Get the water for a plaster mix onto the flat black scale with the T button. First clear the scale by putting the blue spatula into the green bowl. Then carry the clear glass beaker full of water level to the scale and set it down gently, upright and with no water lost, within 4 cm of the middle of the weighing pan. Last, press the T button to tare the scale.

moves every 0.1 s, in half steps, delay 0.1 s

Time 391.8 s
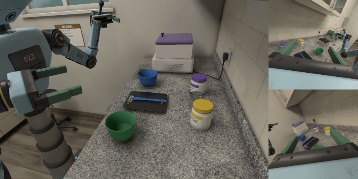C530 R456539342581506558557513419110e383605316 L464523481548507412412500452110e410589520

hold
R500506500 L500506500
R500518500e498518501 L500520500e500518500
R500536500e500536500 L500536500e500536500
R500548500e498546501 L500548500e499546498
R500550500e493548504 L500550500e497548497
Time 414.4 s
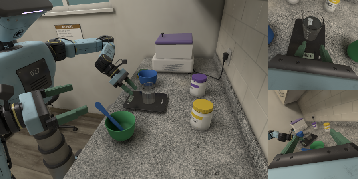C530 R456554342581506558557513419110e383620316 L492605427567570475466500406041e450561515

L462536472502502509500
L478530484
L491522492
L497514497
hold
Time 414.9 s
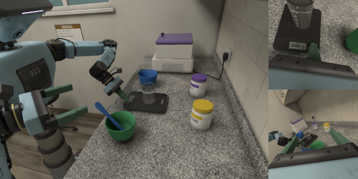C530 R456554342581506558557513419110e383620316 L484614421563574476465500406000e454567508

hold
hold
L501502502
L501506502
L503510500501500502500
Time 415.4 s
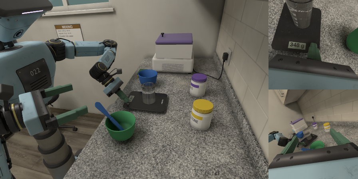C530 R456554342581506558557513419110e383620316 L484614421563574476465500406000e454567508

L503510500
L503510500
L501508502
L500508500
L500508500
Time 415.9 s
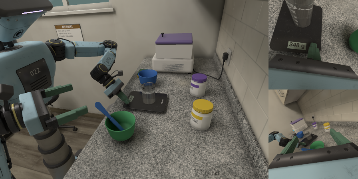C530 R456554342581506558557513419110e383620316 L484617421562575477465500406000e454568508

L500510500
L500500500
hold
hold
hold
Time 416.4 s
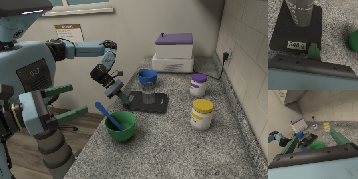C530 R456554342581506558557513419110e383620316 L484617421562575477465500406000e454568508

hold
hold
L500494500
L500486500
L497480503
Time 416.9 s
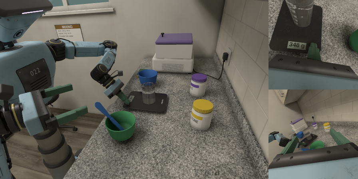C530 R456554342581506558557513419110e383620316 L484617421562575477465500406000e454568508

L494478502
L496484501
hold
L500500500
hold
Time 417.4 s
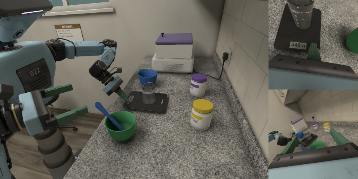C530 R456554342581506558557513419110e383620316 L483613422562575477465500406000e454567508

L500500500
L498490501
L496478501500500500531
L493458504
L491440505500500500540
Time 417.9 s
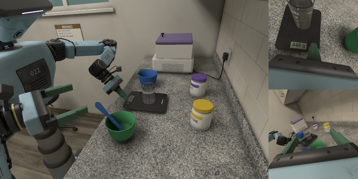C530 R456554342581506558557513419110e383620316 L483611422562575476465500406003e454566509

L491430505500500500540
L490434504502500499540e505464503
L491450502502500499540e506468500
L494468502500500500540
L498486501500500500535
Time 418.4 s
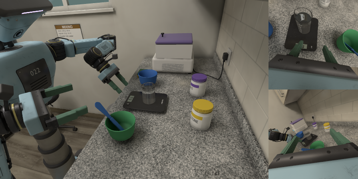C530 R456554342581506558557513419110e383620316 L480595423563574476464500407075e455558509

hold
hold
hold
hold
hold
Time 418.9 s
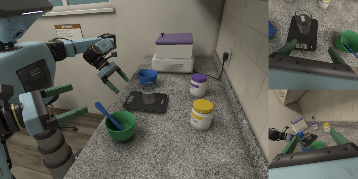C530 R456554342581506558557513419110e383620316 L480593423563574476464500407110e455557509

hold
hold
hold
hold
hold
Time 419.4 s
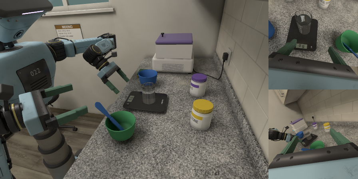C530 R456554342581506558557513419110e383620316 L480593423563574476464500407110e455557509

hold
hold
hold
hold
hold
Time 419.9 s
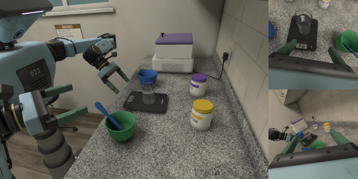C530 R456554342581506558557513419110e383620316 L480593423563574476464500407110e455557509

done
